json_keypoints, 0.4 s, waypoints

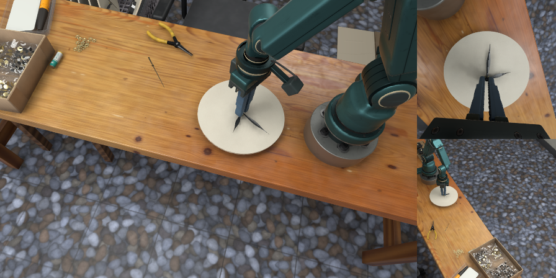R 224 9 760, 0 0 -100, 51 86 0, 7. Camera 229 371 1293, 8 -45 -89, -97 -25 4
{"arm": {"points": [224.3, 8.3, 880.3, 217.6, -2.9, 760.3, 231.3, 20.1, 760.4]}}

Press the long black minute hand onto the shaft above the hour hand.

{"arm": {"points": [224.2, 8.4, 872.8, 217.2, -3.6, 752.8, 231.7, 20.8, 752.9]}}
